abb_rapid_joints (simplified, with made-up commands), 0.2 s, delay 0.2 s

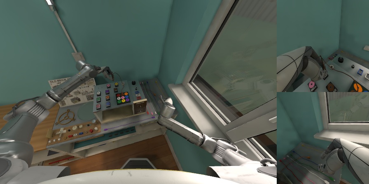R joints 15 33 -51 108 -18 -78 141, 605 -195 983, 57 37 -74, 47 -88 -8, 10, tips 15 32 135, 16 70 136, 7 47 80, -11 44 71. L joints 41 49 -38 95 62 -52 40, 735 220 1127, -3 -46 -89, -99 16 -4, 0, tips 17 -39 133, 18 -61 135, 7 -48 68, -12 -46 60. Torso joints 941. Base. Head 0 49. Camera 134 0 1636, 66 0 -75, 0 -100 0
T_ROB_R: MoveAbsJ [14.9,33.0,-51.2,107.7,-17.9,-77.7,140.6], v10, fine, tool0;
T_ROB_R: g_MoveTo 10.4;
T_ROB_R: Set_thumb [15.4,31.6,134.7];
T_ROB_R: Set_index [16.4,69.5,135.6];
T_ROB_R: Set_middle [6.7,46.9,80.2];
T_ROB_R: Set_ring [-10.9,43.7,71.0];
T_ROB_L: MoveAbsJ [40.8,49.1,-37.6,95.3,62.1,-51.5,40.1], v10, fine, tool0;
T_ROB_L: g_MoveTo 0.0;
T_ROB_L: Set_thumb [16.7,-39.0,133.4];
T_ROB_L: Set_index [17.9,-60.7,134.7];
T_ROB_L: Set_middle [6.8,-48.4,67.9];
T_ROB_L: Set_ring [-11.5,-46.2,60.1];
Set_torso [940.6];
Set_base [0.0,0.0,0.0];
Set_head [0.0,48.7];

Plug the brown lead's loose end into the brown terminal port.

T_ROB_R: MoveAbsJ [22.1,29.5,-51.4,94.3,-9.3,-75.7,137.3], v300, fine, tool0;
T_ROB_R: g_MoveTo 9.8;
T_ROB_R: Set_thumb [14.9,31.8,134.6];
T_ROB_R: Set_index [16.3,68.9,135.6];
T_ROB_R: Set_middle [6.6,47.0,80.4];
T_ROB_R: Set_ring [-10.8,43.8,70.4];
T_ROB_L: MoveAbsJ [37.2,46.3,-37.2,98.5,47.6,-52.6,53.5], v80, fine, tool0;
T_ROB_L: g_MoveTo 0.1;
T_ROB_L: Set_thumb [20.7,-69.1,120.6];
T_ROB_L: Set_index [23.1,-32.6,121.6];
T_ROB_L: Set_middle [6.8,-47.9,68.2];
T_ROB_L: Set_ring [-11.6,-46.0,60.4];
Set_base [-0.1,-0.1,0.0];
Set_head [-0.1,48.7];
